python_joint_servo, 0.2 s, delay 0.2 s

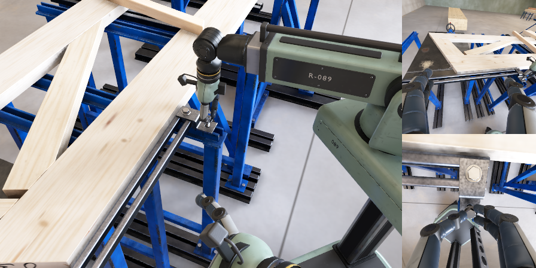R joints 47 85 15 -2 -84 82, 339 -494 77, -2 -3 -100, -62 -78 4, 11, tips 0 -12 145, 12 16 147, -12 16 146. L joints -4 103 19 51 -68 34, 586 -43 346, 45 -76 -48, -84 -54 5, 126, tips 0 75 145, 12 -74 147, -12 -74 147. Torso joints 677. Camera 634 165 782, -26 -63 -73, -93 37 1
right.servo_j([0.821, 1.478, 0.015, -0.037, -1.475, 1.423])
right.gripper.move(0.011)
right.move_thumb(0.000, -0.012, 0.145)
right.move_index(0.012, 0.016, 0.147)
right.move_middle(-0.012, 0.016, 0.146)
left.servo_j([-0.066, 1.802, 0.019, 0.898, -1.185, 0.586])
left.gripper.move(0.126)
left.move_thumb(0.000, 0.075, 0.145)
left.move_index(0.012, -0.074, 0.147)
left.move_middle(-0.012, -0.074, 0.147)
torso.move(0.677)

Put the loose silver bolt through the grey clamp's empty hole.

right.servo_j([0.822, 1.451, 0.017, -0.037, -1.448, 1.423])
right.gripper.move(0.000)
right.move_thumb(0.000, -0.005, 0.141)
right.move_index(0.012, 0.007, 0.144)
right.move_middle(-0.012, 0.008, 0.144)
